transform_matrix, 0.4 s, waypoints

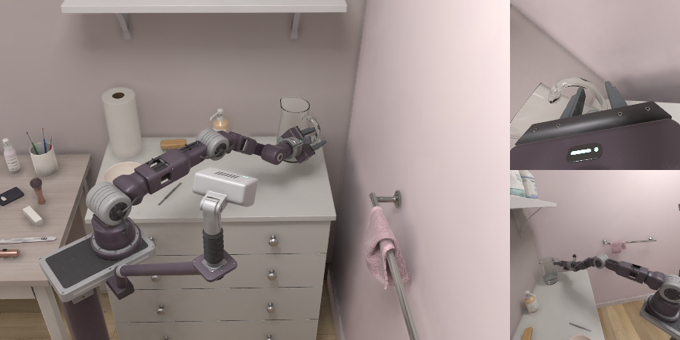R 903 73 121, 95 20 -24, 3 -83 -56, 46. Camera -251 -1019 1211, 49 61 -62, 78 -62 1
matrix: 0.312 0.030 0.950 0.903 -0.522 -0.830 0.197 0.073 0.794 -0.557 -0.244 0.121; gripper: 0.046

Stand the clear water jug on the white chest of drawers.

matrix: 0.314 0.029 0.949 0.848 -0.521 -0.830 0.197 0.061 0.794 -0.557 -0.245 0.134
